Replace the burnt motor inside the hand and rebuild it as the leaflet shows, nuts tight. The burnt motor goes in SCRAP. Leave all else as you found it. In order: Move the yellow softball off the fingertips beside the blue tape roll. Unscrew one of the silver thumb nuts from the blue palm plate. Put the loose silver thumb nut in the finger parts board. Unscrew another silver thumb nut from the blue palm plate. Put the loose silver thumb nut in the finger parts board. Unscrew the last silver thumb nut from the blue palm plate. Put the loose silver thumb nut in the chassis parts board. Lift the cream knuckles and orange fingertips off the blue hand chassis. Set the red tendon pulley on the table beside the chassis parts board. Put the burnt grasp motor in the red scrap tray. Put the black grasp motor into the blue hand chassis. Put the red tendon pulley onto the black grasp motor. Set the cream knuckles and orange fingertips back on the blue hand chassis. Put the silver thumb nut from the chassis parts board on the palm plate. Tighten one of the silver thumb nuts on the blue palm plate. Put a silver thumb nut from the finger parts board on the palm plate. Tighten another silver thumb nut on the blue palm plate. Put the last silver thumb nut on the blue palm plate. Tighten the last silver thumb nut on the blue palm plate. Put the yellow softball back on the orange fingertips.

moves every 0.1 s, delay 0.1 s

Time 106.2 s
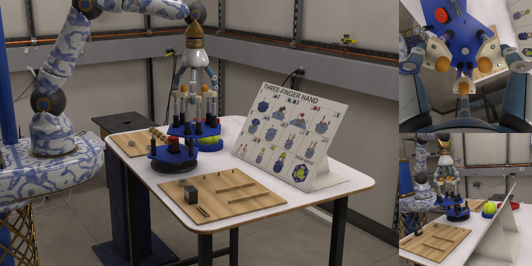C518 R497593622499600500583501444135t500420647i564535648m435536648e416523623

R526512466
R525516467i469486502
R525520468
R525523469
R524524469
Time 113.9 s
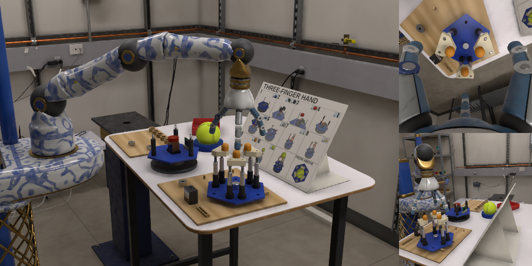C518 R525616585498600501583502444142t500412643i576544643m424543644e448559606

R487497517500501500500t500506503i496498502m505498503
R473494534t500512503i491495503m510495503
R466490541499501499500t500513503i490494503m512494503
R468491540500502500500t500508501m509495501
R469493539500502501500t500502500i491495501m509495500
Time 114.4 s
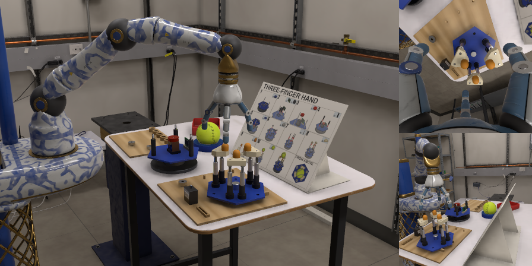C518 R514613599499600500582501442136t500424647i567539646m434538647e434537616

R469494540500501500500t500501500i489494501m509494500
R468496540500501500500t500505500i490494500m509494500
R468499539500502501500t500509500i490494500m510494500
R470503539t500510500i491495500m510495500
R470506539501501500500t500509500i490494500m510495500
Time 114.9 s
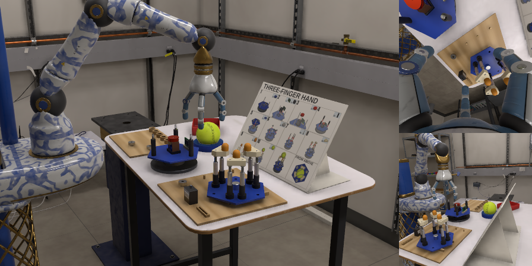C518 R497612622500600500580500439110t500432647i553531647m448530647e418525625

R469508539501501500500t500508500i490494500m510495500
R469509538500502501500t500508500i490494500m510494500
R470510538500502501500t500508500i490494500m510494500
R471511538500501500500t500509500i490494500m510494500
R476515530500501500500t500509500i491495500m504497500
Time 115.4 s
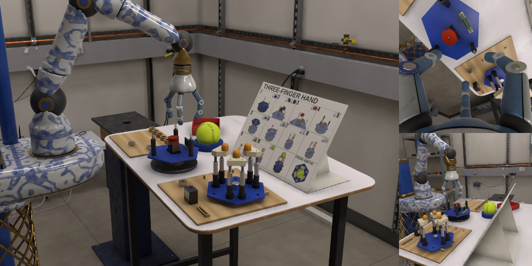C518 R480617643500600500578500437079t500445647i539522647m463522647e407519631

R484518520t500509500i495497500m505497500
R492512510t500511500i497498500
Rt500511500
Rt500512498i484491495m516491495
Rt500502500i499500500m501500500
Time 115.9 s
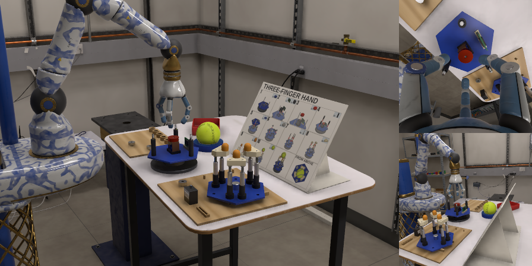C518 R474623651500600500577500437058t500461647i532518647m469518647e406519633

R501502500t500501500
R500513500m493504502e507503498
R500523499
R500525499m498501500
R500521500
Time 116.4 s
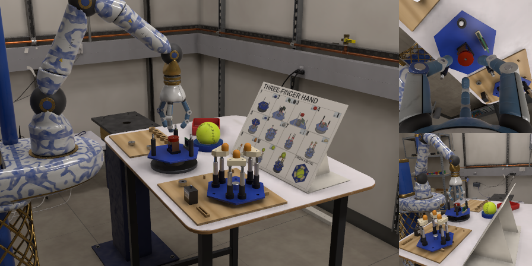C518 R474630651500600500577500437055t500464647i531518647m470518647e411521633

R500516500
R500512500
hold
R500501500
hold
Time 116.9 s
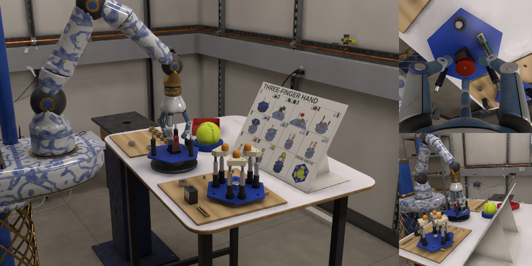C518 R474637651500600500577500437055t500464647i531518647m469518647e414523634

hold
Rt500506500i495497500m505497500
Rt500511500i490494500m510494500
Rt500512500i489494500m511494500
Rt500502499i497498499m502499499
Rt500505498i493496497m507496497
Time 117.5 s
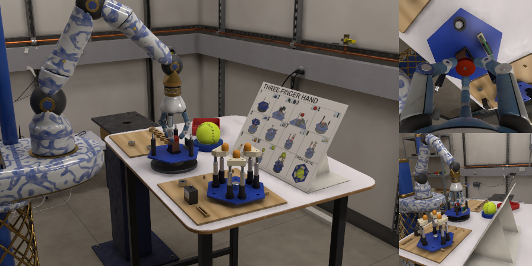C518 R474637651500600500577500437037t500474647i523513647m476514647e414523634

Rt500510496i487492494m513492494
Rt500514495i484491492m517490492
Rm515491493
R500495500i485492493
R500486500
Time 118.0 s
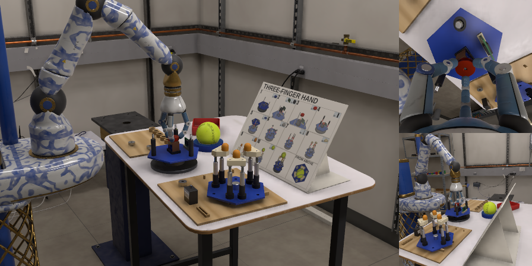C518 R474636651500600500577500437034t500475646i521512646m478513646e413523634

R504477501m515491493
R510471503
R523477506500501500500
R539491511500502500500
R548504513500502500500
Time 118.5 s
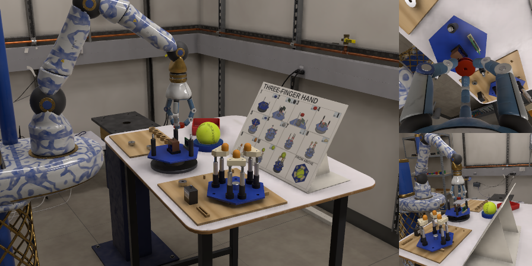C518 R484625654500600500576500435034t500475646i521512646m478513646e416524634

R548510511500502500500
R544515506500503499500
R540522500
R536529493500502499500
R531535487500502499500
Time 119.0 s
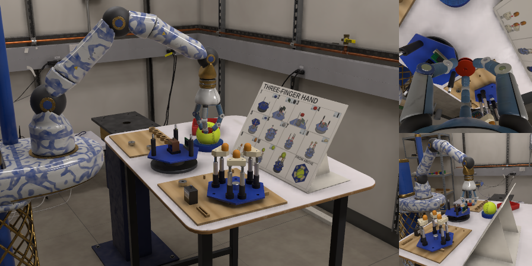C518 R508635656499600500574500432034t500475646i521512646m478513646e436540638

R527539484501502499500
R524541483501502499500
R518539487500502499500i486492494m514490493
R509536493
R503529497
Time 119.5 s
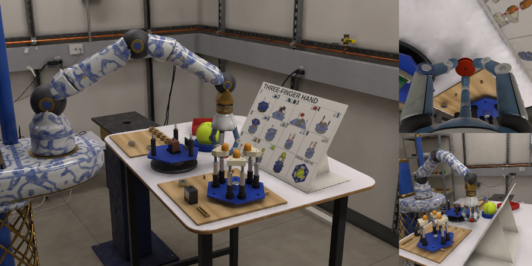C518 R519656649499600500571501430034t500475646i521512646m478512646e448556637

R501519499
R500509500
R499503500
hold
hold
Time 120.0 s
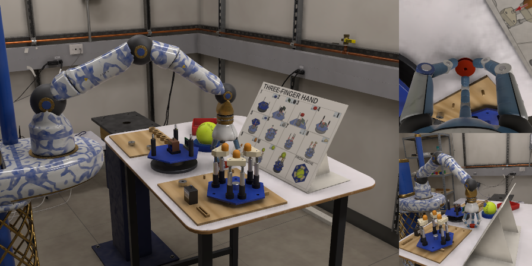C518 R519661648500600500571500430034t500475646i522512646m478513646e449559637

Rt500506498i493496497m508495497
Rt500501500i499500500m501500500
Rt500499500i501500500m499500500
Rt500498500i501501500m499501500
Rt500498500i502501500m498501500
Rt500497500i502501500m498501500
Rt500492500i508505500m493504500
Rt500492500m493504500
R500500500
Rt500497500i504502500
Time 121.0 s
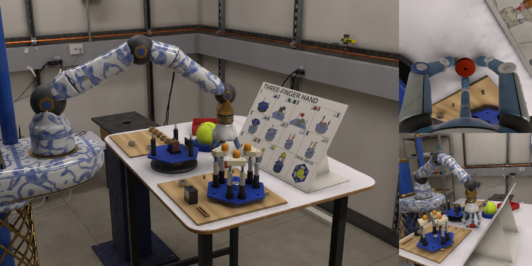C518 R519661648500600500571500430053t500465646i529517646m470517646e449559637

hold
Ri502501501
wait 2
R499480500500501500500t500499500i503502500m499501500
R497460500500502500500
R492450500500504500500i501501500e483472495
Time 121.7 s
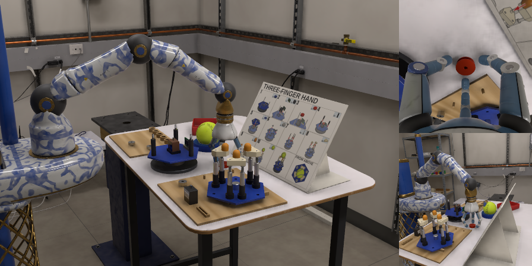C518 R519655648500600500571500429059t500463646i533519647m468518646e446554637

R489449501500507500500
R485451501500508501500i499499500
R480455501500508501500
R474464502500508501500
R466473502499508501500
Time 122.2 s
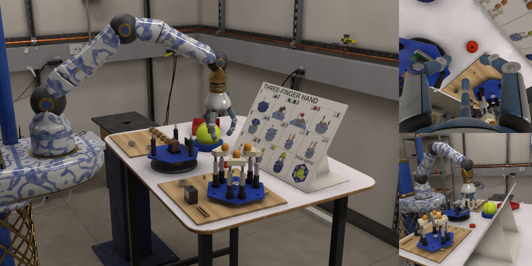C518 R510629649501600501561500421060t500462646i533519647m468519646e433537636

R457483503499508501500
R450490504500508501500
R447494504500508501500
R448497503500507501500
R457504503500506501500
